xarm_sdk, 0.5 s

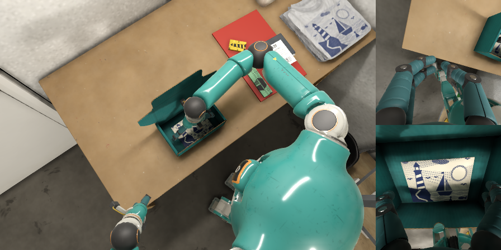R 408 -81 45, 0 1 -100, -33 -94 -1, 126, tips 0 -92 135, 12 92 135, -12 91 135. L 382 270 150, 18 -25 -95, -6 -97 24, 10, tips 0 14 145, 12 -13 147, -12 -12 147. Base. Camera 271 154 1112, 14 -21 -97, -82 -57 0
right.set_servo_cartesian([408.3, -81.2, 44.9, -179.5, 0.2, -19.3])
right.set_gripper_position(850)
right.move_thumb(0.0, -92.3, 134.5)
right.move_index(11.5, 91.8, 134.9)
right.move_middle(-11.5, 91.4, 135.4)
left.set_servo_cartesian([382.1, 270.3, 150.4, 165.7, -10.6, -0.7])
left.set_gripper_position(65)
left.move_thumb(0.0, 13.9, 145.5)
left.move_index(11.5, -13.3, 146.6)
left.move_middle(-11.5, -12.5, 146.7)
base.move(0.0, 0.0, 0.0)

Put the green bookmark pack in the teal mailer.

right.set_servo_cartesian([391.2, -112.8, 106.9, -179.9, 0.3, -22.7])
right.move_index(11.5, 91.5, 135.1)
right.move_middle(-11.5, 91.9, 135.4)
left.set_servo_cartesian([382.1, 270.1, 150.4, 165.7, -10.6, -0.7])
left.set_gripper_position(67)
left.move_thumb(0.0, 14.1, 145.5)
left.move_index(11.5, -13.7, 146.7)
left.move_middle(-11.5, -12.7, 146.8)
base.move(-0.1, 0.1, 0.0)
